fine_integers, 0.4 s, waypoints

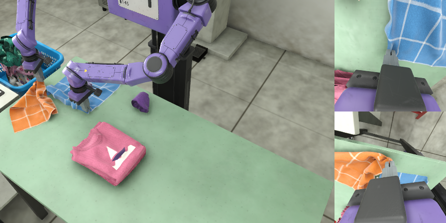R 435 -366 846, 0 0 -100, -92 -40 0, 2. L 442 -81 823, 0 0 -100, -100 -1 0, 2. Base. Camera 984 705 1835, -54 -36 -76, -55 84 0
43477,-36571,84558,26237,-17240,61,203,44189,-8072,82263,22271,-22104,22,195,0,0,0

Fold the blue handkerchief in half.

44214,-35878,86849,26724,-16499,64,0,44497,-7655,82232,22277,-22100,28,0,1,0,0
